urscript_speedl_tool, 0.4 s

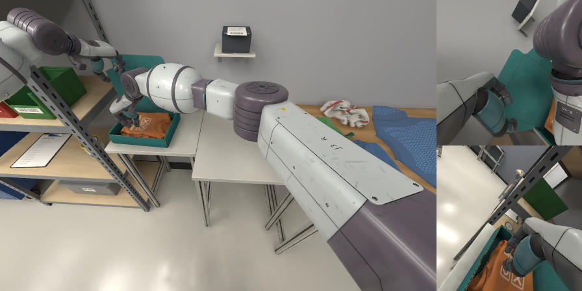R -401 491 579, -1 98 18, -99 -3 11, 14, tips 21 41 153, 30 75 154, 6 75 154. L -435 300 664, -24 90 37, -52 20 -83, 39, tips 21 -28 153, 30 -88 154, 5 -88 155. Base. Head 0 48. Camera 584, 0 74 67, 100 0 0

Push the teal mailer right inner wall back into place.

speedl(in_tool([-0.023, -0.063, -0.014, 0.00, 0.00, 0.00]), a=5) # right
rq_move(213) # right
set_thumb([0.000, -0.005, 0.000]) # right
set_index([0.000, 0.005, 0.000]) # right
set_middle([0.000, 0.005, 0.000]) # right
speedl(in_tool([0.000, 0.000, 0.000, 0.00, 0.00, 0.00]), a=5) # left
rq_move(170) # left
set_thumb([0.000, 0.000, 0.000]) # left
set_index([0.000, 0.000, 0.000]) # left
set_middle([0.000, 0.000, 0.000]) # left
set_base([0.000, 0.000, 0.000])
set_head([0.00, 0.00])
